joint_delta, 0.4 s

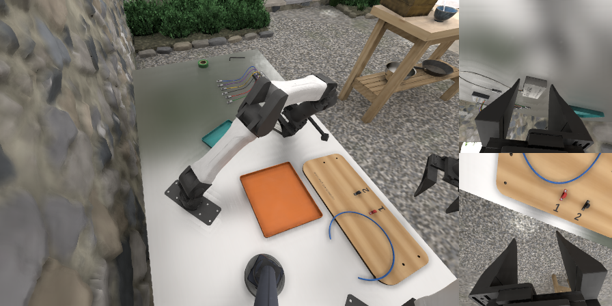R joints 0 29 71 84 88 2, 400 -295 116, -6 4 -100, 5 100 3, 75. L joints 23 54 49 83 120 107, 515 159 20, 11 50 -86, -99 15 -4, 57. Camera -99 42 637, 50 34 -80, 56 -83 0

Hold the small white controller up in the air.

L501511479517500503493
